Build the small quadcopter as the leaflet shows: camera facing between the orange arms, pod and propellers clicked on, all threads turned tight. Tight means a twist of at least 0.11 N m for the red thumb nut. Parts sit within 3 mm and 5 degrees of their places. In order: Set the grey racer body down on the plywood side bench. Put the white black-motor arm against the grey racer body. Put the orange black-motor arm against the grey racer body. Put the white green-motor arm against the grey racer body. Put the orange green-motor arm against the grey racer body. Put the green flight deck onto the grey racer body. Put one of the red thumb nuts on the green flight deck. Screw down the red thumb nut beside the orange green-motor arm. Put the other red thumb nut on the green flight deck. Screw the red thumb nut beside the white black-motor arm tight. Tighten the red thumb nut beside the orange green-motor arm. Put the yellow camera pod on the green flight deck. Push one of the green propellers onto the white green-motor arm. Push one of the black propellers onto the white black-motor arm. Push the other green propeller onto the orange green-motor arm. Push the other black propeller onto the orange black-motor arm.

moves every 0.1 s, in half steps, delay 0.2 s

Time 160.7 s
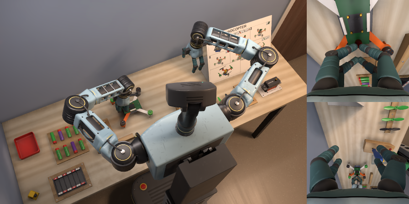C561 R555802472500600500542500409085t519449631i519550631m481551631r481450631e624757442 L464852434484599498516501401002t518510629i519492629m481496629r481506628e426764385

L501522506499574503500e503494503
L501522506499576503500
L502522506499574503500
L502522504499562503500
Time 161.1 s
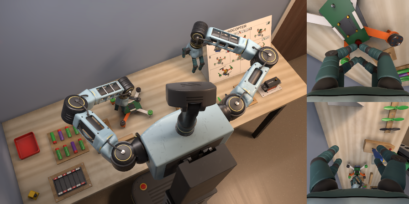C561 R555802472500600500542500409085t519449631i519550631m481551631r481450631e624757442 L464852436484599505474501403002t518510629i519492629m481496629r481506628e426762384

L501522502499548503500
L500522500500530504500
hold
L498522494501500502500
